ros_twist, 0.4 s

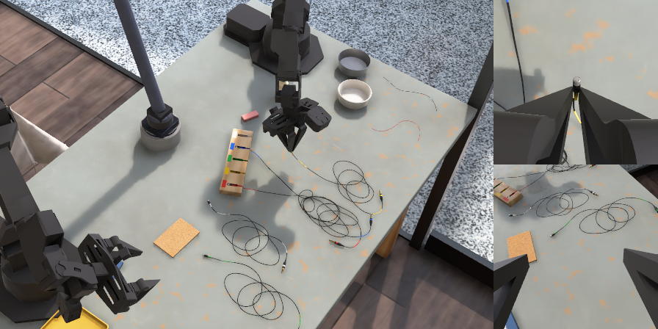R 311 -399 201, 24 75 -62, 93 -35 -7, 66. L 298 137 50, 25 -12 -96, 20 98 -7, 4. Camera 821 -881 1338, -34 54 -77, 81 59 5

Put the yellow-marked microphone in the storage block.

right_twist: {linear: {x: 0.000, y: 0.000, z: 0.000}, angular: {x: 0.00, y: 0.00, z: 0.00}}
right_gripper: {position: 0.066}
left_twist: {linear: {x: -0.064, y: -0.154, z: -0.003}, angular: {x: 0.05, y: 0.35, z: 0.94}}
left_gripper: {position: 0.002}
